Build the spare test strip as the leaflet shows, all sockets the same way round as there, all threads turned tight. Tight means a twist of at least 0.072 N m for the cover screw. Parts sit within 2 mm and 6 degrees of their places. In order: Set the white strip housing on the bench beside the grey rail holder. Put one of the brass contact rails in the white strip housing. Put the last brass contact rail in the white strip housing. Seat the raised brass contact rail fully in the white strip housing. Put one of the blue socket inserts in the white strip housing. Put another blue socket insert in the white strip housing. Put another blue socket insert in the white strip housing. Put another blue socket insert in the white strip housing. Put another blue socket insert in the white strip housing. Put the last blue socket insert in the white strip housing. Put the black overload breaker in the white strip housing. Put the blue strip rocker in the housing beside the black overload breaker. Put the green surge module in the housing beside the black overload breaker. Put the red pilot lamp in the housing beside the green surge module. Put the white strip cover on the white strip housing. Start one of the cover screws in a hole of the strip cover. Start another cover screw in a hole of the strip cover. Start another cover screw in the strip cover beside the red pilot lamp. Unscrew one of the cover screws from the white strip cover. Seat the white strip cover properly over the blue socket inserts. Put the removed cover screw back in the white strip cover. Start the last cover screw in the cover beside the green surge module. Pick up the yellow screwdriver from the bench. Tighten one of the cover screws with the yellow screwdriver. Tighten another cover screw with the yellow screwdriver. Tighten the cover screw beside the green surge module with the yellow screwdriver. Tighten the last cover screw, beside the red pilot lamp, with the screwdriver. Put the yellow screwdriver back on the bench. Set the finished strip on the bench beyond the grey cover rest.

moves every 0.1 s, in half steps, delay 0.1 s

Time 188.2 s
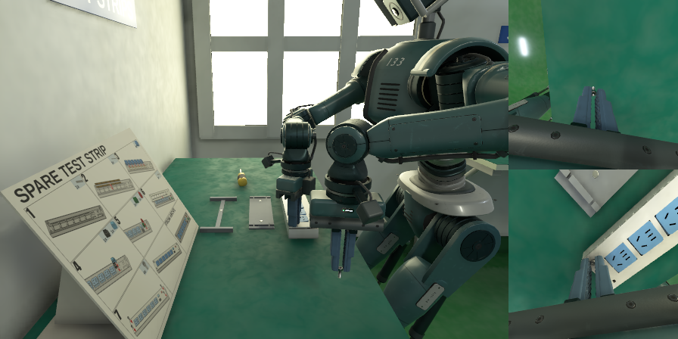C517 R526592433502600501541499591008e536542506 L539582370500600501401500512008e603509335

R500500497502386499500
R499502498502384499500
R500502497502384499500
R500502497502384499500
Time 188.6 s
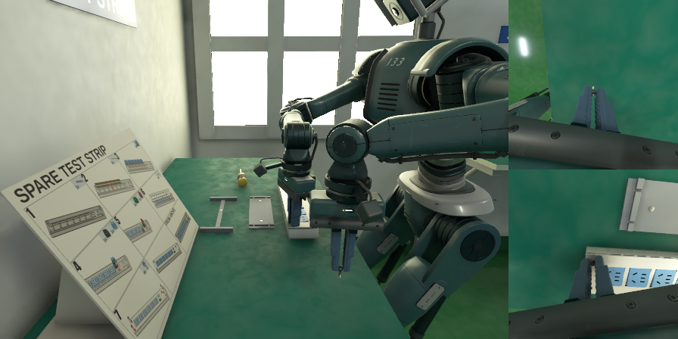C517 R525592433501600502459499591008e534537505 L539582370500600501401500512008e603509335

R502502499502384499500e496488501
R502502499502386499500
R502502499502386499500
R502502499502386499500
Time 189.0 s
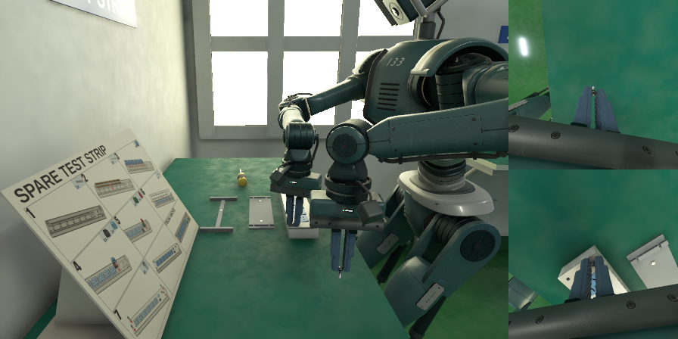C517 R525592433499600502404499529008e532533505 L539582370500600501401500512008e603509335

R501502502502384499500
R501502502503384497500
R500502500503386497500
R500502500502386499500
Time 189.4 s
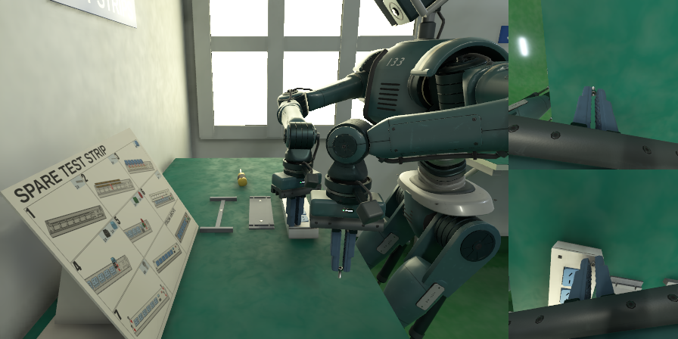C517 R526592432499600501416499446008e531529506 L539582370500600501401500512008e603509335

R498502501502386499500
R496502501503386500500
R497502500501384502500e497492503
R496502498500384500500
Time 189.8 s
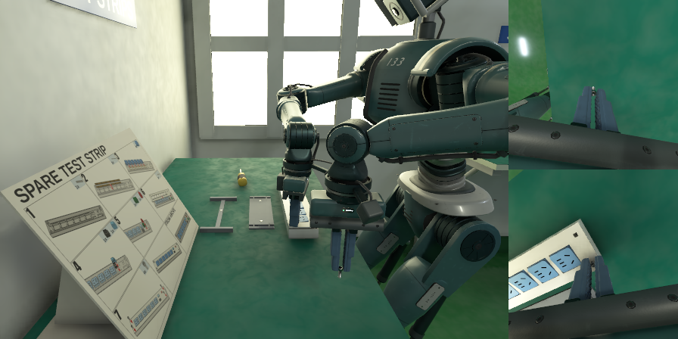C517 R526592433499600500484500401007e530525506 L539582370500600501401500512008e603509335

R496502498502384499500
R497502497502386499500
R497502497500394500500
R500498497500432500500
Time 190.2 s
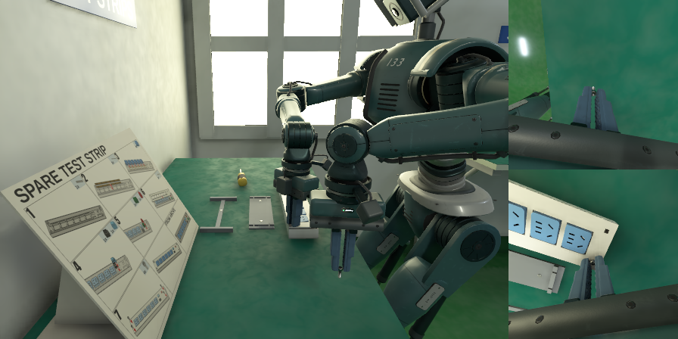C517 R525592432500600499564499423008e530523506 L539582370500600501401500512008e603509335

R502496499500474500500
hold
hold
hold
hold
